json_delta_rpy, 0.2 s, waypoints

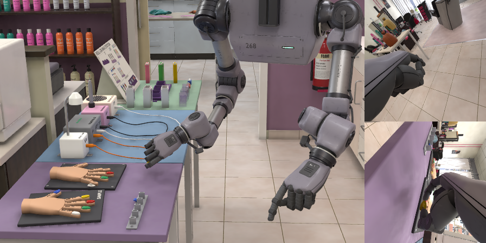R 251 -378 38, 9 -79 -60, 100 5 8, 11, tips 15 28 108, 22 62 110, 5 44 67, -12 41 60, -27 39 54. L 598 211 125, 4 -12 -99, -91 42 -9, 0, tips 27 -83 88, 26 -110 121, 5 -41 64, -11 -37 59, -27 -37 55. Base. Camera 1790 492 739, -86 -41 -30, -42 91 -2

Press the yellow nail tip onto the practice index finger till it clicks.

{"right": {"position": {"x": -0.3, "y": 0.2, "z": -5.0}, "rotation": {"roll": -14.0, "pitch": -4.0, "yaw": -1.5}, "grip": 0.00, "thumb": {"thumb_x": 1.1, "thumb_y": 3.8, "thumb_z": -1.0}, "index": {"index_x": 0.0, "index_y": -3.1, "index_z": -1.2}, "middle": {"middle_x": 0.0, "middle_y": 0.0, "middle_z": 0.1}, "ring": {"ring_x": -0.1, "ring_y": 0.0, "ring_z": 0.1}, "little": {"little_x": -0.2, "little_y": -0.1, "little_z": 0.1}}, "left": {"position": {"x": 0.0, "y": -0.6, "z": 0.0}, "thumb": {"thumb_x": 0.1, "thumb_y": 0.2, "thumb_z": -0.1}, "index": {"index_x": 0.2, "index_y": -0.6, "index_z": 0.2}, "middle": {"middle_x": 0.0, "middle_y": 0.6, "middle_z": 0.4}, "ring": {"ring_x": 0.3, "ring_y": 0.8, "ring_z": 0.9}, "little": {"little_x": 0.6, "little_y": 0.9, "little_z": 0.8}}, "base": {"forward": 0.1, "left": -0.3, "turn_left": 0.0}}
